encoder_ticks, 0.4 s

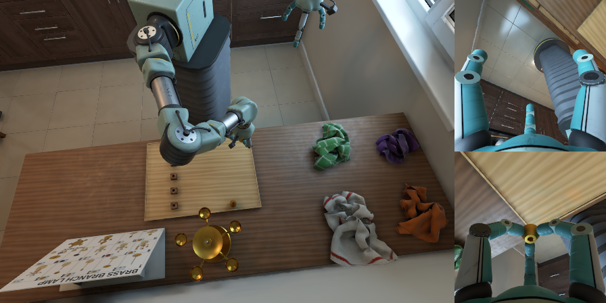R joints 95 55 -123 126 -126 75 91, 376 -265 143, 0 4 -100, -78 63 2, 25, tips 0 -19 132, 18 10 132, -19 10 132. L joints 110 29 -89 99 -112 121 -59, 471 113 426, 0 0 -100, 0 -100 0, 142, tips 0 82 147, 71 -41 147, -71 -41 147. Torso joints 493. Base. Camera 481 -685 1010, -15 36 -92, 94 34 -2
3131,2678,653,3481,616,2900,3085,25,0,-19,132,18,10,132,-19,10,132,3304,2374,1041,3176,772,3429,1371,142,0,82,147,71,-41,147,-71,-41,147,493,0,0,2048

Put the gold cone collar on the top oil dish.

3268,2858,640,3413,712,3007,2766,11,0,-17,131,14,8,130,-15,8,130,3301,2374,1040,3177,770,3426,1373,142,0,82,147,71,-41,147,-71,-41,147,495,0,0,2048
